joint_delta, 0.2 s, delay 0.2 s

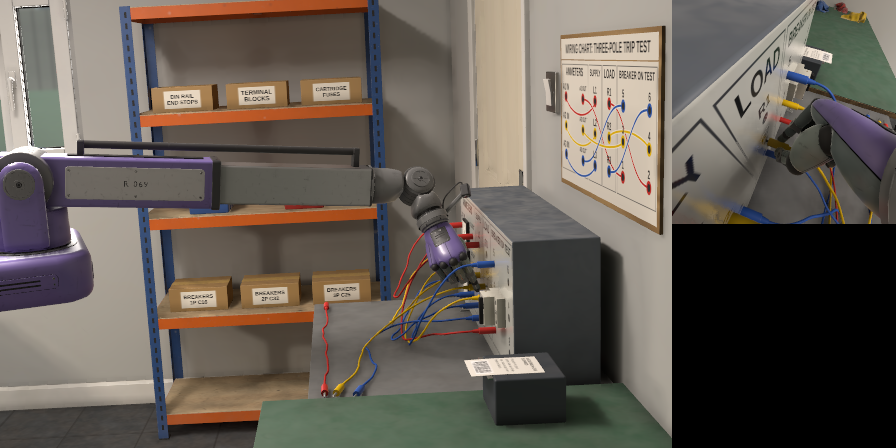R joints 8 84 283 -35 -71 122, 869 -216 932, 48 -2 -88, -36 -92 -18, 0, tips 12 40 121, 17 61 122, 7 33 70, -8 29 64, -17 31 57. Torso joints 697. Base. Camera 27 -1797 1391, 33 93 -18, 94 -34 -5

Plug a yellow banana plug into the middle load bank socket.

R501500510500504498500t510528485i505469487m500500500r499500499l501500500 B500500500
